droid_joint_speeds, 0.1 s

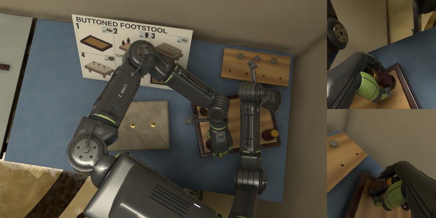R joints 36 2 -35 80 -17 -106 80, 549 -141 82, 1 -1 -100, 56 -83 1, 40, tips 15 19 125, 21 74 126, 4 75 126, -12 68 122, -27 70 109. L joints 77 13 -108 97 109 -50 -63, 295 -66 82, 0 1 -100, 68 73 0, 42, tips 17 -17 125, 22 -74 125, 4 -75 126, -12 -68 122, -28 -71 109. Torso joints 452. Base. Camera 129 47 1236, 15 10 -98, 55 -83 0

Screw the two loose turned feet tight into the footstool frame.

[-0.14, 0.30, -0.10, 0.42, 0.32, 0.38, -0.61, 0.44, 0.000, -0.025, 0.000, 0.000, 0.025, 0.000, 0.000, 0.021, -0.001, 0.000, 0.045, 0.000, 0.000, 0.041, 0.000, 0.18, 0.15, -0.28, 0.39, -0.48, 0.74, 1.19, 0.45, -0.008, 0.017, 0.001, 0.000, -0.016, 0.000, 0.000, -0.013, 0.000, 0.000, -0.045, 0.000, 0.000, -0.039, 0.000, 0.002, 0.000, 0.000, 0.00]
